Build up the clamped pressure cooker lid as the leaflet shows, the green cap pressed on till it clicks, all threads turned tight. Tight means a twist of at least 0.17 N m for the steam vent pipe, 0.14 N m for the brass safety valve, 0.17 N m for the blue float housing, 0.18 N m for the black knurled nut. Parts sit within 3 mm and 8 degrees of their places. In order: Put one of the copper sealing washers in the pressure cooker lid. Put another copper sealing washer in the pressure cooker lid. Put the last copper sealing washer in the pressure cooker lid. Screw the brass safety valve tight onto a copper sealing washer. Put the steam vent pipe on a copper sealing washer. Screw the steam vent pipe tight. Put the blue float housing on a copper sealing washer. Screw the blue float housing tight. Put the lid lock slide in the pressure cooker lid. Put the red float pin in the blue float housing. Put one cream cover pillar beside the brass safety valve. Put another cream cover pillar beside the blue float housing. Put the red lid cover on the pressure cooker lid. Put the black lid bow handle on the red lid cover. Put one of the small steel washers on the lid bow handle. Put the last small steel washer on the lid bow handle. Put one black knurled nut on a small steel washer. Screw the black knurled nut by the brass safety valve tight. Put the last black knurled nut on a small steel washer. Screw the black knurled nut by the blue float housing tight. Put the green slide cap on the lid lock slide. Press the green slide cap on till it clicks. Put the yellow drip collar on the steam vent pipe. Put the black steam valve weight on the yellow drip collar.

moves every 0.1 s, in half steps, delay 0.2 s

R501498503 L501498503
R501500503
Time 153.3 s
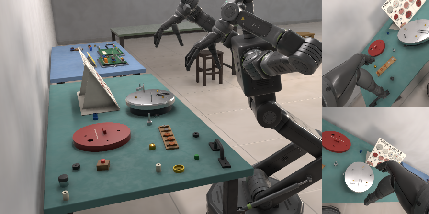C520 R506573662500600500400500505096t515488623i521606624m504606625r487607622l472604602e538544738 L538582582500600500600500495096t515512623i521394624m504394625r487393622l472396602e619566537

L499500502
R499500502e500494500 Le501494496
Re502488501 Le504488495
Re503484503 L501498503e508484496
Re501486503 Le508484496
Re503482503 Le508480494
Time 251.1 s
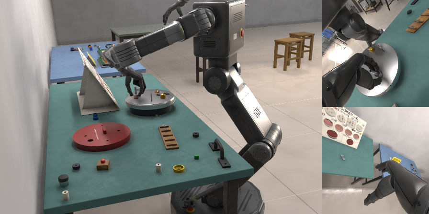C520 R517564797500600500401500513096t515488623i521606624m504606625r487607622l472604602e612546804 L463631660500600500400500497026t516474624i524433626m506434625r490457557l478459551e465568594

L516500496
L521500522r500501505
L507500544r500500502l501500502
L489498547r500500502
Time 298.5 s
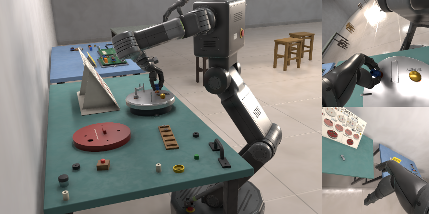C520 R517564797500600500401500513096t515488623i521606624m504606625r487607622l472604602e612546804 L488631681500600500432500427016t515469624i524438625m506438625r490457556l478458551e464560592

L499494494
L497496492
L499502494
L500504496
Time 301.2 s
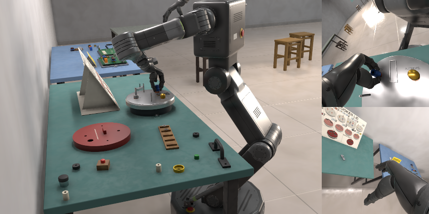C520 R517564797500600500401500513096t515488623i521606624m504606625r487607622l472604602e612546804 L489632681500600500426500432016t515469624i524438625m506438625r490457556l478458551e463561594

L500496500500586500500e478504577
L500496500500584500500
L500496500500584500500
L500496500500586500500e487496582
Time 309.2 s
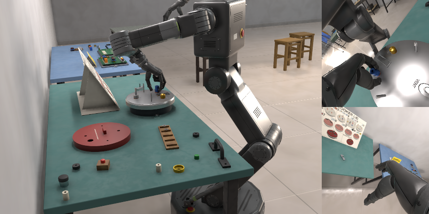C520 R518564797500600500401500513096t515488623i521606624m504606625r487607622l472604602e612547805 L487631678500600500401500512029t515473624i524432626m506428626r490460566l479461559e457562612

L516498557e492506555
L494498555e493502549
L476498535t493493499e495496531
L464498500
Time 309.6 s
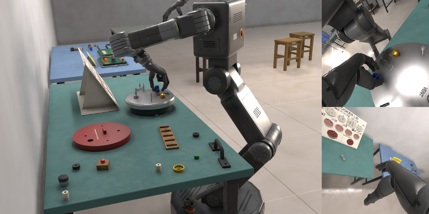C520 R517564797500600500401500513096t515488623i521606624m504606625r487607622l472604602e612546804 L491632681500600499401500512032t521479625i524433625m506433625r490460566l479461559e457563616

L468498465t500499500
L484500443t501501500
L503500435i500508499
L521500457i499509499
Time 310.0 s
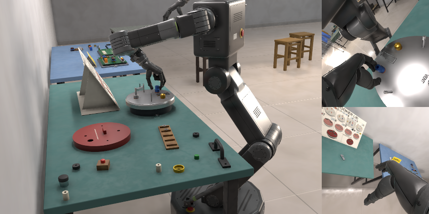C520 R517564798500600500401500513096t515488623i521606624m504606625r487607622l472604602e612546804 L487631684501600500401501512029t514473624i524426626m506433625r490460566l479461559e456562618

L534500496i500502499m501506498
L532500533i500499500
L516498555m500501500e492504555
L494498553m500499500e493502549
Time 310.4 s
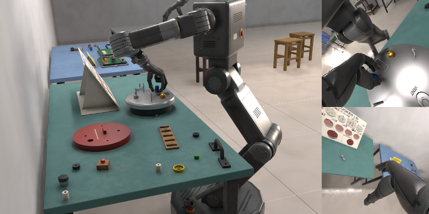C520 R517564797500600500401500513096t515488623i521606624m504606625r487607622l472604602e612546804 L490632677500600500401500512025t515474624i524434625m506433625r490460566l479461559e458562611

L476498535t494493499e495498531
L464498500e498494500
L468498465t500499500
L484500443
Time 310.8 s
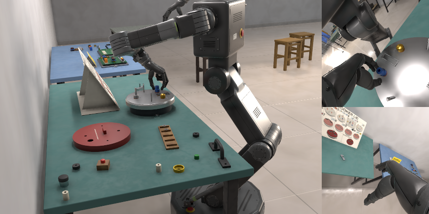C520 R517564798500600500401500513096t515488623i521606624m504606625r487607622l472604602e612546804 L489632686500600499401500512027t515475625i524433625m506433625r490460566l479461559e456563620

L505500437i500508499
L521500457i500509499m500504500
L534500494i500502500m500506499
L532500533
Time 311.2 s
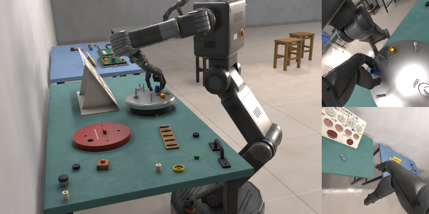C520 R518564797500600500401500513096t515488623i521606624m504606625r487607622l472604602e612547805 L487632678500600500401500512029t515473625i524431626m506427626r490460566l479461559e457562612

L516498557i500499500
L494498555i500499500m500499500e493502549
L476498535t494493499e495496531
L464498498t498497499e499494494
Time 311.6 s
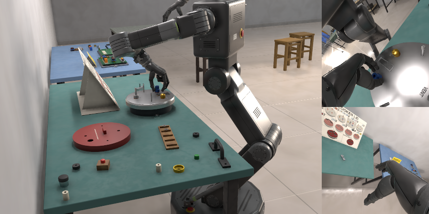C520 R517564797500600500401500513096t515488623i521606624m504606625r487607622l472604602e612547804 L491632681500600499401500512031t520479625i524433626m506433625r490460566l479461559e457563616

L468498465t500499500e502492466
L479498454
L486500467t501501500i500508498
Li500510498m500503499
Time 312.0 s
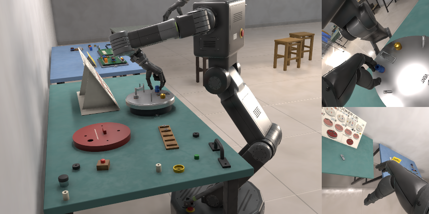C520 R517564798500600500401500513096t515488623i521606624m504606625r487607622l472604602e612546804 L487632684501600500401501512029t514473624i523426627m506432625r490460566l479461559e456563618

Li499509498m501508498
Li499509498m501510498
Li499509498m501511497
Li499510498m500512497
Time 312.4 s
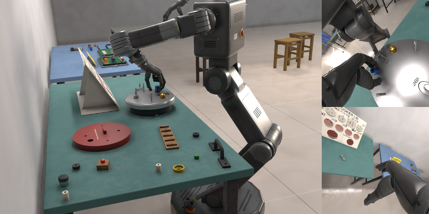C520 R518564797500600500401500513096t515488623i521606624m504606625r487607622l472604602e612547805 L486632680501600500401501512032t515474624i525429626m506425627r490460566l479461559e457562614

L498498484i498510498m500513496
L510498467m500514496
L521500472m500515495
L532498500i500498501
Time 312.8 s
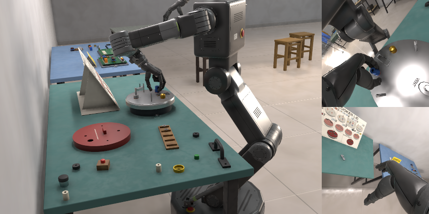C520 R518564797500600500401500513096t515488623i521606624m504606625r487607622l472604602e612547804 L486632680501600500401501512029t515474624i524433625m506427627r490460566l479461559e457562614

L530498535i501494501
L514498557i501494501m500498501
L492498551m500493503e493500549
L473498529t495493499m500492503
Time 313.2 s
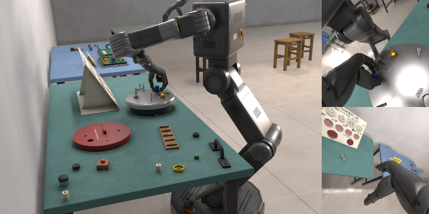C520 R517564797500600500401500513096t515488623i521606624m504606625r487607622l472604602e612546804 L491632679500600500401500512023t518477625i523436625m506442622r490460566l479461559e457563614

L465498494t498497500
L470498463t500499500
L479500456
L487500469i500508499
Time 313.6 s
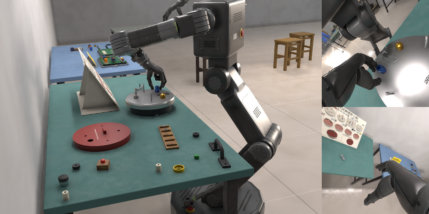C520 R517564798500600500401500513096t515488623i521606624m504606625r487607622l472604602e612546804 L487632686500600499401501512026t514473624i524431625m506434625r490460566l479461559e456563619

Li499511499
Li499510498m501507498
Li498510498m501509498
Lm501510497
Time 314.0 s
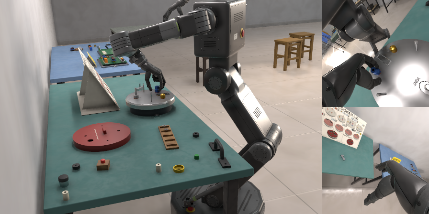C520 R518564797500600500401500513096t515488623i521606624m504606625r487607622l472604602e612547805 L486632681501600500401501512031t515473624i525428626m506426627r490460566l479461559e457563614

L491500495i498510498m500511497
L500498482m500512497
L512498464i498510497m500513496
L523500475m501513496
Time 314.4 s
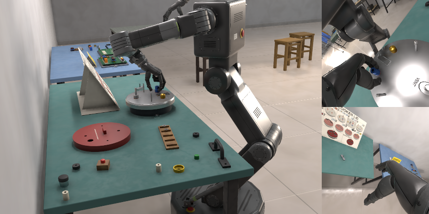C520 R518564797500600500401500513096t515488623i521606624m504606625r487607622l472604602e612547805 L486632680501600500401501512030t515473624i524430626m506427627r490460566l479461559e457563614

L533500504i500498500m500511496e497500512
L526498539i501494502m500504499e493502543
L510498557i501494502m500495502e492504557
L489498549t495496499m500492503
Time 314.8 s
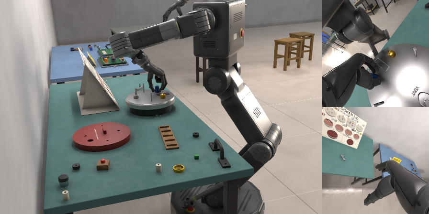C520 R517564797500600500401500513096t515488623i521606624m504606625r487607622l472604602e612547805 L490632677500600500401500512019t515473624i522439623m507440623r490460566l479461559e457563612

L473498525t497494499
L464498488t499499500
L469498459m500499500
L481500456t500501500
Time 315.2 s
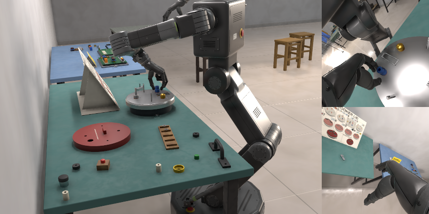C520 R517564798500600500401500513096t515488623i521606624m504606625r487607622l472604602e612546804 L489632686500600499401500512025t515474624i523433625m506434625r490460566l479461559e456563620

Li501509499
L491500487i500511498
Li499512498m501504499
Li498514497m501505499
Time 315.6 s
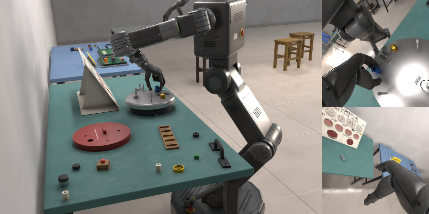C520 R518564798500600500401500513096t515488623i521606624m504606625r487607622l472604602e612546805 L486632682500600501401500511032t514474624i525425627m505429626r490460566l479461559e457563615

L497500490i498515497
L511498493i497516496m502506498
L520498496t501496500i498508498m502502499
L514502496i499502499m501500499
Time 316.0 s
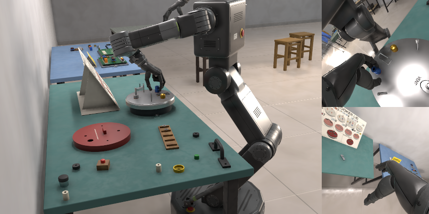C520 R518564798500600500401500513096t515488623i521606624m504606625r487607622l472604602e612546805 L486632682501600500401501511031t514474624i525426626m505430626r490460566l479461559e457563614

L504504500t500496500i500498500m500498500
L502504500t500496500
Lt500496500i500498501
Lt500498499i500500501m500501500
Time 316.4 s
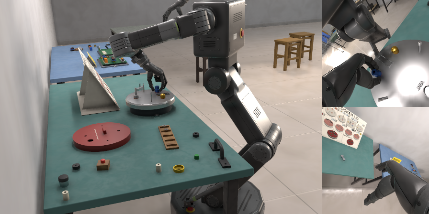C520 R517564797500600500401500513096t515488623i521606624m504606625r487607622l472604602e612546804 L488632681500600500401500512024t515470624i524432625m506432625r490460566l479461559e457563615

L502498498502512500500t501488496i499506499m500506498r500500498l500500499
L502498498502540500500t503475490i499512496m499512496r500500497l501500497e494494537
L502496498500566500500t504465483i498516494m499516493r500500497
L502496498498578500500m499512495r500500497l501499497
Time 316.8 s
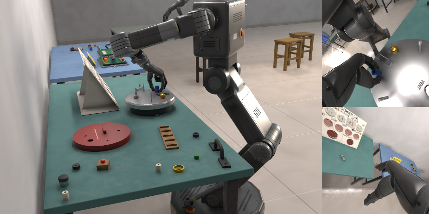C520 R517564797500600500401500513096t515488623i521606624m504606625r487607622l472604602e612546804 L488633681500600500401500514021t515469624i523433625m506433624r490460566l478461559e457564616

L502496496500582500500t503467484i498516495m500512495r500500497e498494569
L502494496500582500500t501468485r500500497l500500498
L501494494500572500500r500500497l500500498
L499494492498542502500t498468484i499518494l500500498
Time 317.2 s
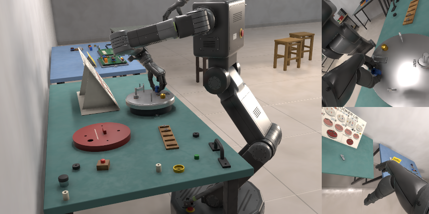C520 R517564798500600500401500513096t515488623i521606624m504606625r487607622l472604602e612546804 L489633682500600500419500559015t519465623i523434624m505438623r490460561l479460555e456563628

L497494492498516502500t496468485m500509496r500499497l500499498
hold
L497494492500502500500t495468484l500499499
Lt494469484r499499499l500499499
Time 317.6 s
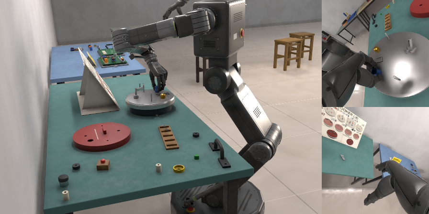C520 R517564798500600500401500513096t515488623i521606624m504606625r487607622l472604602e612546805 L489633682500600500442500581014t521465623i524433625m505439623r490460558l479460553e456562635

Lt495473487i497515495
Lt497488496i499506498m501504498r500499500
L499492492t501500500i500499500m500499500r501501501l500501501
Lt500501500i500499500
L500494496500498502500t500501499i500498500m500499499
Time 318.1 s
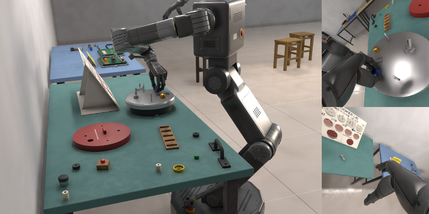C520 R517564798500600500401500513096t515488623i521606624m504606625r487607622l472604602e612546805 L489633682501600500442500582014t520465624i524434625m504439624r490458556l478458551e456562635

L500496496500468500500t500500499i500497500m500499499e498496480
L500498498500430500500t500503499i500495500m500496500
L500498498500404500500t497507500m501494501r499500503l500500502
L500500496500398500500t495508501i500499501r499501504l500501503e504508413
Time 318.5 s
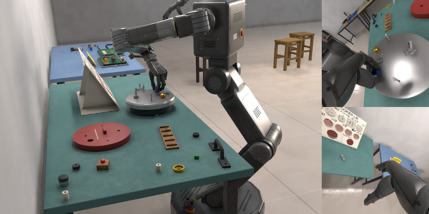C520 R517564797500600500401500513096t515488623i521606624m504606625r487607622l472604602e612546804 L489632681500600500437500577021t520470624i524432625m504436623r491459557l478459552e456562633

L500500496502396500500t496504501i500502501m502498501
L500498498502400500500t497499500i499500500r500500506l501501506e512498408
L500498500500428500500t499495500i499505500m501503501
L502500500500466500500t499495500i500505500m500504501
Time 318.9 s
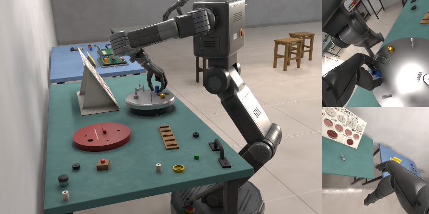C520 R517564797500600500401500513096t515488623i521606624m504606625r487607622l472604602e612546804 L489632681500600500402500520032t516477624i524429626m505430624r490460561l478460555e457563617

Lt500496500m500505500
L500502498502500500500t500496500i500505500m500505500
Lt500501500i500505500m500505500
L500498498500504500500i500506500m500505500
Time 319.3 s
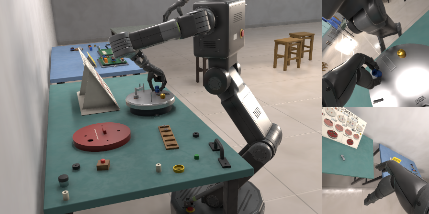C520 R517564797500600500401500513096t515488623i521606624m504606625r487607622l472604602e612547804 L489632681500600499401500487023t515472624i524434625m506434626r490460566l479461560e458563609

L500498498500526500500i500500499m500506500
L498498498500554500500t501489498i499506498m500505498r500500499l500500499
L498498498500574500500t502475492i498513495m499510494r500500497l500500497
L498498498500580500500t503470488i497517494m499513492e490494574
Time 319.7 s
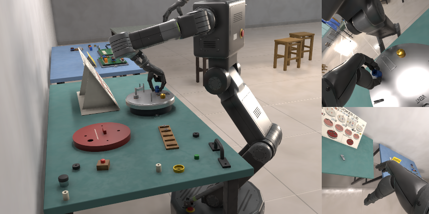C520 R517564797500600500401500513096t515488623i521606624m504606625r487607622l472604602e612547805 L489632681500600500400500493020t515473624i524437626m506439626r490460566l479461560e458563610

L498498496500580500500t501474490r500500497l501500497
L498496496500578500500t499472488i497518493m500513493r500500497
L497496494500556502500t497470486i497521492m500514492r500500497l501499498
L497496494498526502500t495468485i496523491r500500497l500499498
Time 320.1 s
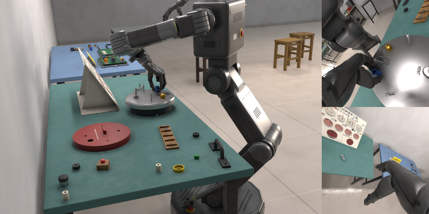C520 R517564798500600500401500513096t515488623i521606624m504606625r487607622l472604602e612547805 L489633682501600500410500544014t520468624i524436626m505442625r490460563l479461557e456563624

Lt494469485l500500498
L497496494500502500500t493469485r500499497l500500498
hold
Lt492469485m502512493l500499498
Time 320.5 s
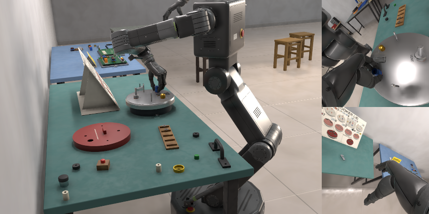C520 R517564798500600500401500513096t515488623i521606624m504606625r487607622l472604602e612547805 L489633682500600500424500565013t522467623i524435626m504444624r490460559l479460554e456563630

Lt496481493i498515495m501508496l500500499
L497492492t503497499i500503499m500501499r500500501l500500501
Lt508501500i500499500m499499500
Lt507501500i500498500m499497500
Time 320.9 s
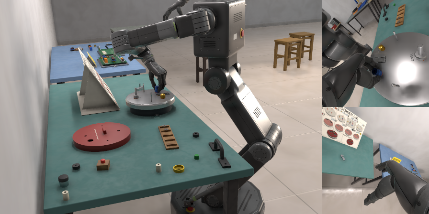C520 R517564798500600500401500513096t515488623i521606624m504606625r487607622l472604602e612547805 L489633682501600500425500566012t514466623i524435626m505444624r490459557l478459552e456563630

L497496494500490502500t504501500i499498500m500497500
L497498494500468500500t502502500i499498500m500498500e500496478
L500500496500448500500t499506500i500495500m501492500r500500502l500500501
L500498496500438500500t496507500i501497499m502490500r500500503l501501504
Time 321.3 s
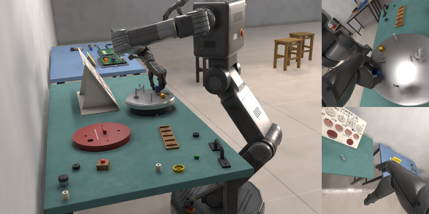C520 R517564797500600500401500513096t515488623i521606624m504606625r487607622l472604602e612547805 L489632681500600500424500565019t521470624i523433626m503439625r490459558l478459553e456563629

L502500498500448500500t494497500i501507499m503498500r500501507l501501506
L500500498500470500500t495496501i500506500m503498501
Li500505500m501499500
L500500500t499496500i500505500
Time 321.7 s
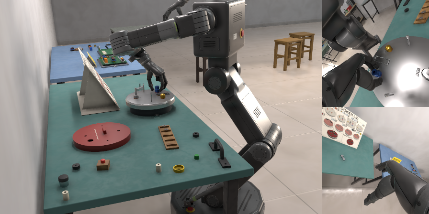C520 R517564797500600500401500513096t515488623i521606624m504606625r487607622l472604602e612546804 L489632681500600500406500534029t518474624i524431625m505431625r490460562l479461557e456563621

Lt500495500i500501500
Lt500497499i499502499m500501500
L500498498500510500500t501486495i498508497m500507498r500499498l500500499
L500498498500540500500t502474490i498515495m500512496r500500497l500500497
